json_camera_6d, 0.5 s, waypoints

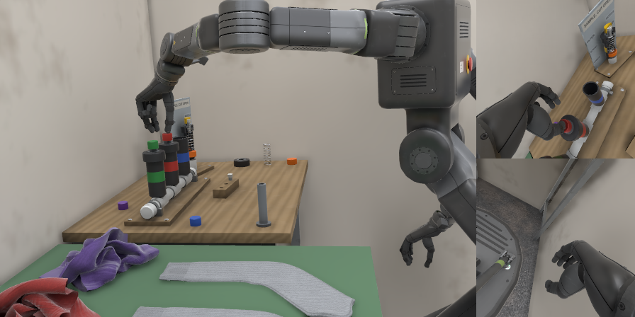R 577 334 1683, 6 98 20, -86 -5 51, 40, tips 15 20 124, 21 74 126, 4 75 125, -12 75 122, -28 77 109. L -201 -81 1364, 6 98 21, 77 8 -63, 35, tips 14 -21 124, 24 -71 126, 6 -71 125, -10 -40 66, -22 -40 59. Base. Camera 1180, -6 -98 -20
{"right": {"position": [0.577, 0.334, 1.683], "rotation": [-0.505, 0.204, -0.839, -0.861, -0.055, 0.505], "gripper": 0.040, "thumb": [0.015, 0.020, 0.124], "index": [0.021, 0.074, 0.126], "middle": [0.004, 0.075, 0.125], "ring": [-0.012, 0.075, 0.122], "little": [-0.028, 0.077, 0.109]}, "left": {"position": [-0.201, -0.081, 1.364], "rotation": [0.634, -0.201, 0.747, 0.770, 0.083, -0.632], "gripper": 0.035, "thumb": [0.014, -0.021, 0.124], "index": [0.024, -0.071, 0.126], "middle": [0.006, -0.071, 0.125], "ring": [-0.010, -0.040, 0.066], "little": [-0.022, -0.040, 0.059]}, "base": [0.000, 0.000, 0.000]}

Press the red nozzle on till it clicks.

{"right": {"position": [0.577, 0.334, 1.684], "rotation": [-0.505, 0.205, -0.838, -0.861, -0.049, 0.507], "gripper": 0.040, "thumb": [0.015, 0.020, 0.124], "index": [0.021, 0.075, 0.126], "middle": [0.004, 0.074, 0.125], "ring": [-0.012, 0.075, 0.122], "little": [-0.028, 0.077, 0.109]}, "left": {"position": [-0.200, -0.063, 1.364], "rotation": [0.633, -0.196, 0.749, 0.771, 0.079, -0.631], "gripper": 0.042, "thumb": [0.017, -0.016, 0.125], "index": [0.024, -0.077, 0.125], "middle": [0.006, -0.078, 0.125], "ring": [-0.010, -0.041, 0.065], "little": [-0.022, -0.039, 0.060]}, "base": [0.000, 0.000, -0.001]}
